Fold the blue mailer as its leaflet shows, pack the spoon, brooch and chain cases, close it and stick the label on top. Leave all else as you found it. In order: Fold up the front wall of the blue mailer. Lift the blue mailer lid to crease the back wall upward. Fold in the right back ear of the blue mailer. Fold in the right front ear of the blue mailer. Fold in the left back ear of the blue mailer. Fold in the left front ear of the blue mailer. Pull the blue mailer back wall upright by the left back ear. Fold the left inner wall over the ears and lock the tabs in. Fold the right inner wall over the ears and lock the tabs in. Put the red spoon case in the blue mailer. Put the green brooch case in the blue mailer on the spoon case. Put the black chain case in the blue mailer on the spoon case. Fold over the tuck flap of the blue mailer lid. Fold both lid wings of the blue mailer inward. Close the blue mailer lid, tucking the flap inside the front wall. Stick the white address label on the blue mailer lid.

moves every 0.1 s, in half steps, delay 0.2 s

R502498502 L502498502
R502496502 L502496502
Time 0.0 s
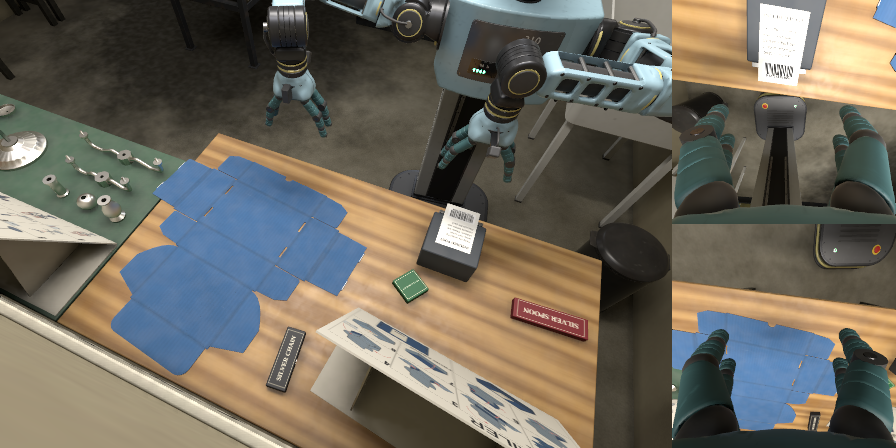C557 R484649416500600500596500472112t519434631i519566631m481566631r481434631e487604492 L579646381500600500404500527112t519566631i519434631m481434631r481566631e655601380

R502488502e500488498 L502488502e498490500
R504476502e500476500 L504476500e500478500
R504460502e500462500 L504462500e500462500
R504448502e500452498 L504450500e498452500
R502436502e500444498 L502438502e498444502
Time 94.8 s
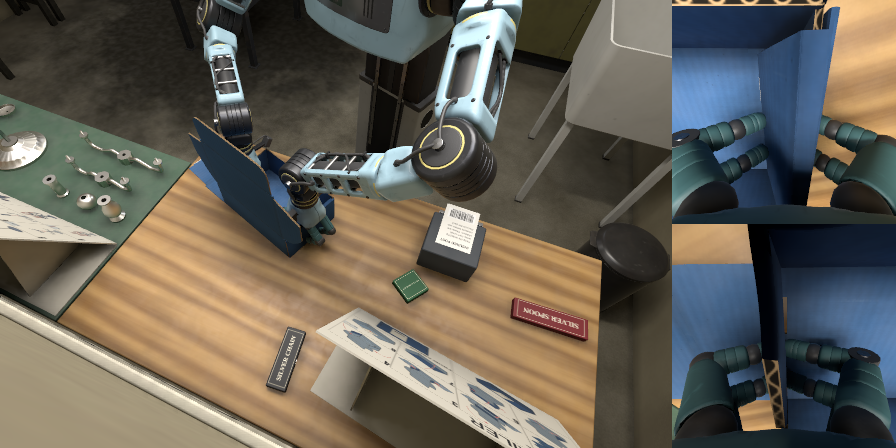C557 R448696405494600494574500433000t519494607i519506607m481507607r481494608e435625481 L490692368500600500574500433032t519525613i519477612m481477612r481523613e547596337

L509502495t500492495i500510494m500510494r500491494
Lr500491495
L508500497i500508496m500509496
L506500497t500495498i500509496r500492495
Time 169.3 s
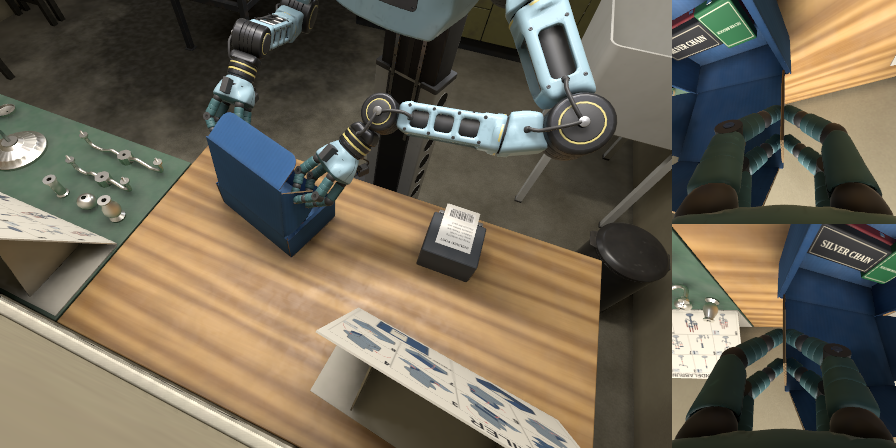C557 R443650403465562430590503457000t519495631i519507631m481507631r481495630e483637512 L490650362433562459551497414000t519505630i519492630m481492630r481505630e598604361

R524512499483546504500 L493512527494450515500
R524514499483544504500 L495514528492452515500
R521518507479532510500 L501518526488464519500
R520524515476520515500 L509524525481480522500t500479487i500532477r500472480
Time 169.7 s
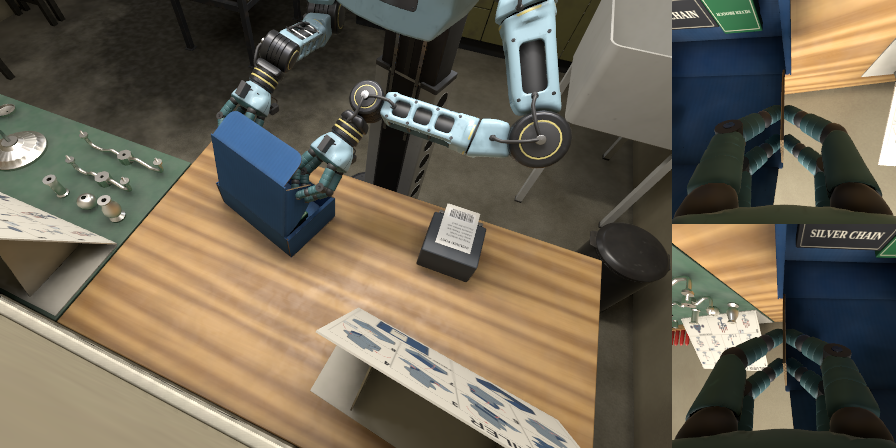C557 R447651403446555436576500435000t519495631i519507631m481508631r481495630e501637509 L489651366442555440572500431000t519505630i519492630m481492630r481505630e590616368

R518528520471508521500 L515530524475492523500
R518532522471504523500 L518534522473498525500
R518534522471500525500 L518536520471498525500
R518538520473500525500 L518538518471498525500
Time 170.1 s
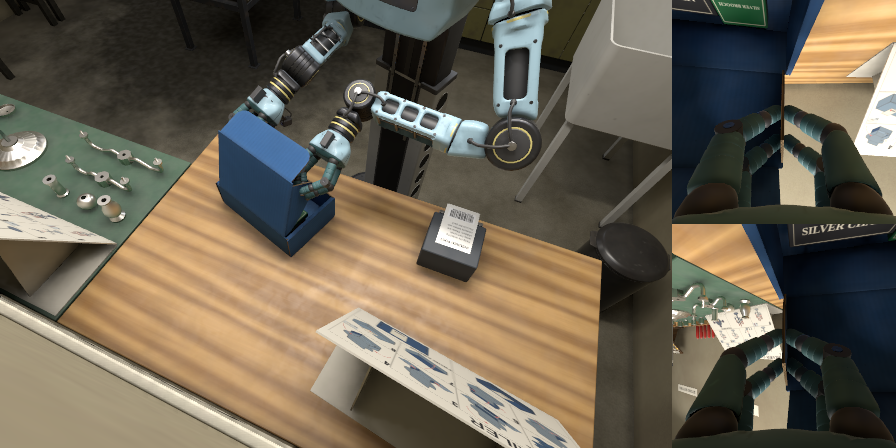C557 R450654405433542439566497425000t519494631i519507631m481508631r481495630e513634510 L490654370446543427581504442000t518505630i519492630m481492630r481505629e587623374

R520540516473498523500 L518540518471498525500
R518540514471498523500 L516542516471498525500
R514540514469498523500 L514542514471500525500m500532477r500473481
R511536511471500523500 L512538514473500523500
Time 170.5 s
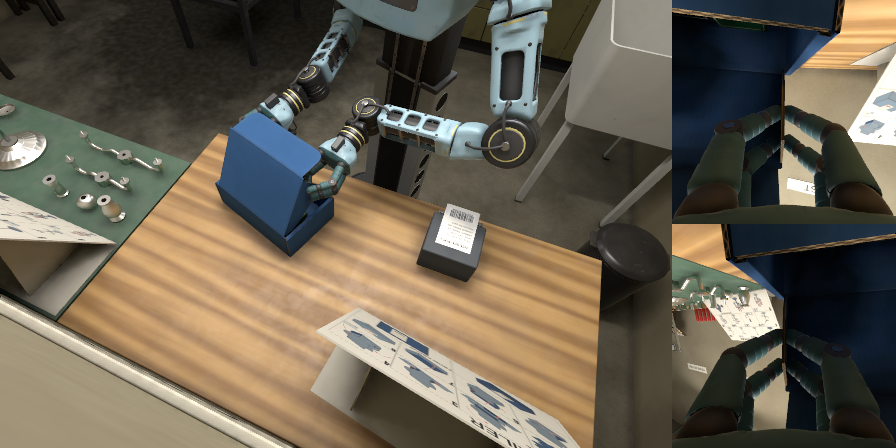C557 R453659408428522434567495426000t519495631i519507631m481508630r481495630e517631515 L493659373442522422581506442000t518505630i519492630m481492630r481504629e588626378

R507526509480500518500 L509528509482500516500
hold
hold
hold
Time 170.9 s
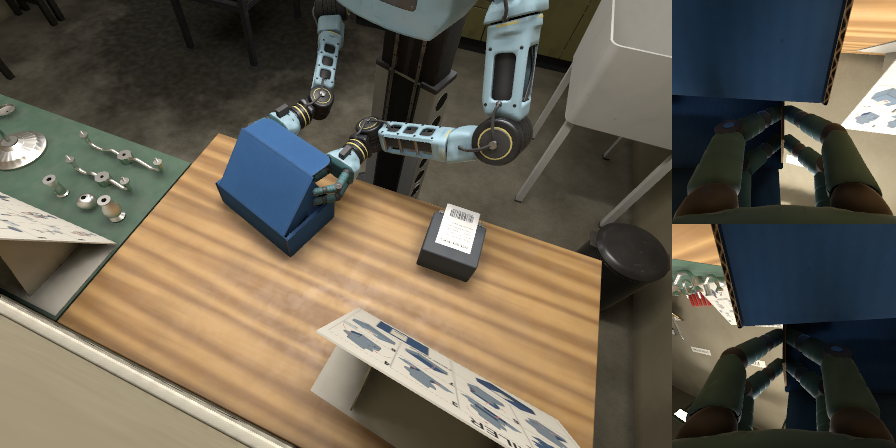C557 R455664410427503432568492427000t519495631i519507631m481507630r481495630e503634518 L495664375440502420580508440000t518505630i519492630m481492630r481505629e586629383

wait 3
R500500500
hold
hold
Rt500512494i500481490m500482490r500516491
Rt500501500i500501500m500499500r500499500
Rt500498500i500502500m500502500r500498500
Rt500496500i500504500m500504500r500496500
